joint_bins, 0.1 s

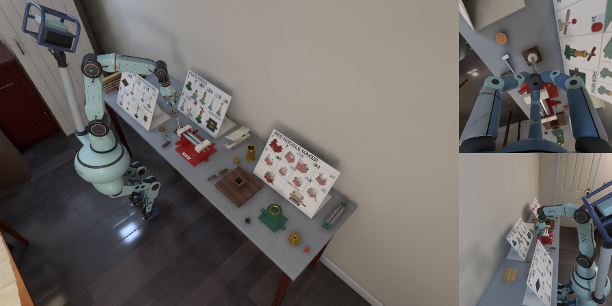R joints 30 -1 101 5 65 19, 369 -202 227, 8 -6 -100, 64 -76 10, 23, tips 0 -19 146, 17 10 146, -18 10 146. Torso joints 196. Base. Camera -338 -1483 1396, 44 48 -76, 72 -69 -2

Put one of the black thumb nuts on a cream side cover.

131 130 123 128 132 97 14 128 128 128 128 128 128 128 128 128 128 128 128 128
